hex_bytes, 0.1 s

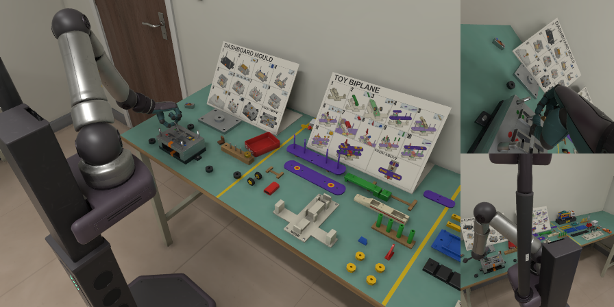R -284 842 1247, 38 92 -11, 70 -20 68, 0, tips 18 36 107, 19 53 108, 6 43 68, -10 42 60, -22 40 54. Base. Camera 941, -5 63 78, 100 8 0

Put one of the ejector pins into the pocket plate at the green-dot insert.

7F680E80B8568637F8FED800800800800800800800800800800800800800800800800800800
